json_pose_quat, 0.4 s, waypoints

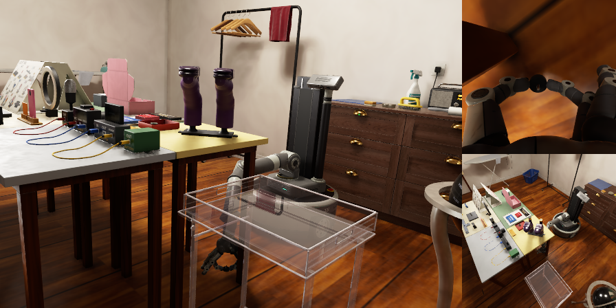R 739 294 39, 6 5 -100, 90 -44 3, 29, tips 0 -29 158, 30 112 166, 0 24 160, -30 111 168. Base. Camera 1717 1570 1017, -59 -77 -23, -80 59 6
{"arm": {"position": [0.739, 0.294, 0.039], "rotation": [0.005, -0.848, -0.529, -0.041], "gripper": 0.029, "thumb": [0.000, -0.029, 0.158], "index": [0.030, 0.112, 0.166], "middle": [0.000, 0.024, 0.160], "ring": [-0.030, 0.111, 0.168]}, "base": [0.000, 0.000, 0.000]}

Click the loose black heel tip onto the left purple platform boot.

{"arm": {"position": [0.744, 0.290, 0.044], "rotation": [0.011, -0.853, -0.519, -0.057], "gripper": 0.014, "thumb": [0.000, -0.026, 0.156], "index": [0.030, 0.114, 0.165], "middle": [0.000, 0.019, 0.158], "ring": [-0.030, 0.113, 0.166]}}
